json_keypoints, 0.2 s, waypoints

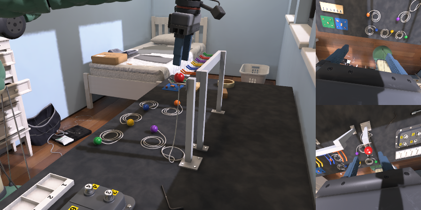R 957 174 333, -12 -1 -99, 8 -100 0, 56. L 631 554 494, 0 0 -100, 0 -100 0, 110. Camera 1239 -481 488, -44 81 -38, 88 48 -1
{"right": {"points": [971.0, 175.0, 452.0, 953.8, 211.8, 332.8, 959.5, 136.0, 332.8]}, "left": {"points": [630.9, 553.7, 614.0, 630.8, 488.5, 494.1, 630.7, 618.5, 493.9]}}

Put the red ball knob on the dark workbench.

{"right": {"points": [970.4, 174.4, 435.4, 952.8, 211.0, 316.3, 959.2, 135.2, 316.3]}, "left": {"points": [630.5, 553.7, 614.0, 630.5, 488.7, 494.0, 630.4, 618.7, 494.0]}}
